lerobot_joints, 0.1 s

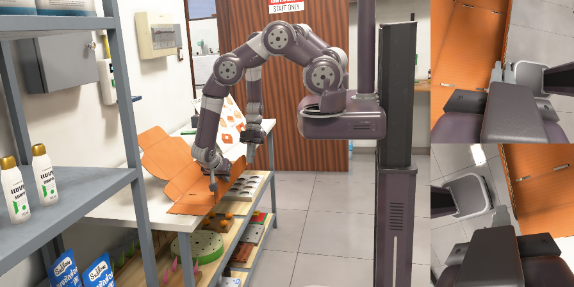R joints 14 50 32 96 -101 -26 4, 388 -171 822, 5 44 -90, 99 -11 0, 0. L joints 8 46 58 60 -113 -51 22, 418 74 837, -3 -73 -68, -100 2 2, 7. Torso joints 782. Base. Camera -29 1336 1339, 34 -90 -27, -94 -33 -9
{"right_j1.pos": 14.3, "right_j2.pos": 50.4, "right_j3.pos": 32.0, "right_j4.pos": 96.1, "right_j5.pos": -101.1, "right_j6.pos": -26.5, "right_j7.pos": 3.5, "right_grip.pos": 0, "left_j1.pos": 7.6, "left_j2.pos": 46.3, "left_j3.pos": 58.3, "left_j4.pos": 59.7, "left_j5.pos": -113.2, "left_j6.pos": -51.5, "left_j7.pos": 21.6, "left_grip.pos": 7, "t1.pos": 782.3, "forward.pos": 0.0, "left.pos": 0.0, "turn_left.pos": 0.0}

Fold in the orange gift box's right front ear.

{"right_j1.pos": 12.1, "right_j2.pos": 55.7, "right_j3.pos": 25.4, "right_j4.pos": 92.9, "right_j5.pos": -106.9, "right_j6.pos": -27.1, "right_j7.pos": 12.6, "right_grip.pos": 0, "left_j1.pos": 7.4, "left_j2.pos": 46.2, "left_j3.pos": 58.2, "left_j4.pos": 59.8, "left_j5.pos": -113.4, "left_j6.pos": -51.3, "left_j7.pos": 21.9, "left_grip.pos": 0, "t1.pos": 782.4, "forward.pos": -0.1, "left.pos": 0.1, "turn_left.pos": 0.0}
